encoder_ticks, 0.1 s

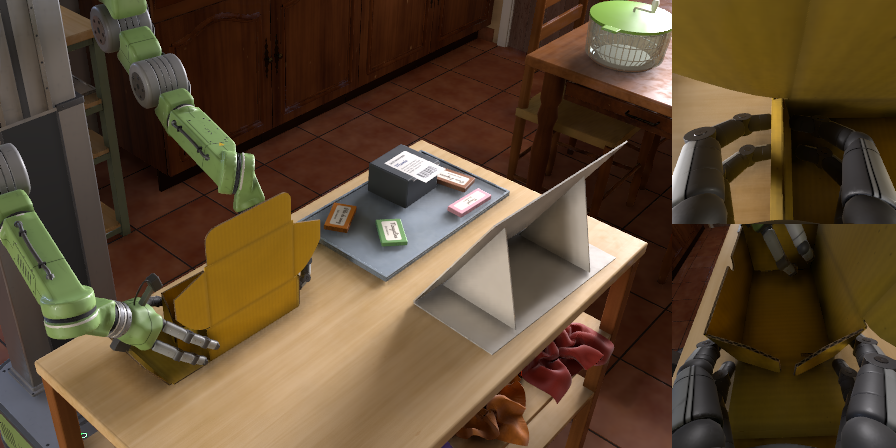R joints 10 8 50 22 84 -108 22, 560 -90 32, 3 76 -64, 100 -4 0, 126, tips 18 -74 146, 18 78 144, -18 68 148, -18 -70 148. L joints -10 -23 79 28 10 -57 114, 614 122 20, 58 -3 -81, -6 -100 0, 13, tips 18 12 130, 18 -17 131, -18 -16 130, -18 21 130. Torso joints 745. Base. Camera 1498 -717 1068, -55 60 -59, 73 69 3
2163,2140,2612,2298,3003,816,2297,126,18,-74,146,18,78,144,-18,68,148,-18,-70,148,1935,1782,2948,2371,2159,1399,3347,13,18,12,130,18,-17,131,-18,-16,130,-18,21,130,745,0,0,2048

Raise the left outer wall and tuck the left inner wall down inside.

2162,2141,2612,2299,3002,817,2297,126,18,-73,146,18,77,145,-18,69,148,-18,-72,147,1934,1780,2943,2373,2154,1408,3346,0,18,5,124,18,-1,122,-18,0,121,-18,4,122,745,0,0,2048
